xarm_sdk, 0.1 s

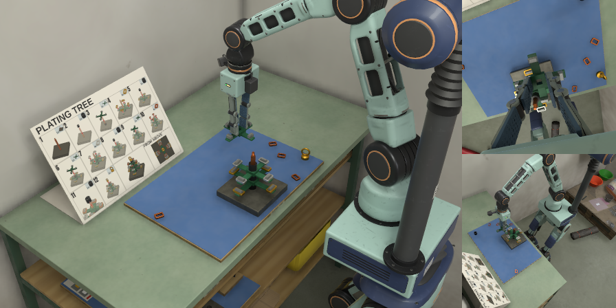R 501 -36 204, 1 0 -100, -5 -100 0, 28. Base. Camera -315 1052 1156, 48 -62 -61, -79 -61 0
arm.set_servo_cartesian([500.6, -35.6, 204.4, 179.8, -0.6, -2.7])
arm.set_gripper_position(170)
base.move(0.0, 0.0, 0.0)

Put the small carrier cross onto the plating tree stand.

arm.set_servo_cartesian([450.6, -13.5, 215.4, 179.9, 0.1, -0.7])
arm.set_gripper_position(134)
base.move(0.0, -0.2, 0.0)
